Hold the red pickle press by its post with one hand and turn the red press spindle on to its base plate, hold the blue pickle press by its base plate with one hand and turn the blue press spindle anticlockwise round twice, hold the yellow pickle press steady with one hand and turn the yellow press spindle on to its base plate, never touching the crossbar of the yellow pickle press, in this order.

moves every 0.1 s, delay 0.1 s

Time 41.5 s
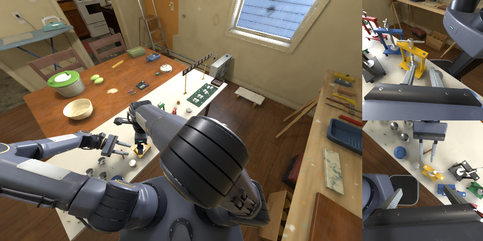C554 R452634316474597497488500599110e508540264 L424666319585553496495500400038e376576272

R508488495 L481469500
R506490495 L487474500
R505493496 L491480500
R503497498 L496489499
hold
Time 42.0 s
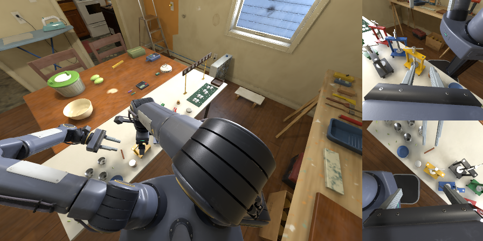C554 R455630314474597497488500599110e513537261 L415653320585553496495500400038e380567268

R501499499
R501499499
L501499499
hold
hold
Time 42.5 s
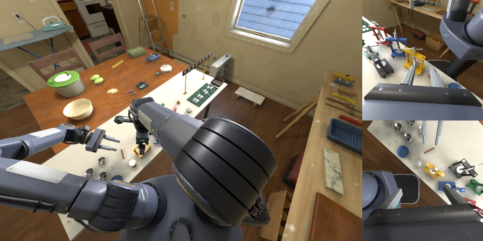C554 R455629314474597497488500599110e513537261 L415653319585552496495500400038e380567267

hold
hold
hold
hold
hold
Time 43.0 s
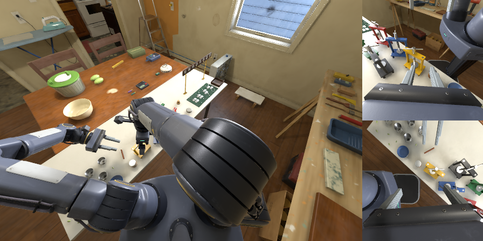C554 R455629314474597497488500599110e513537261 L415653319585552496495500400038e380567267

done
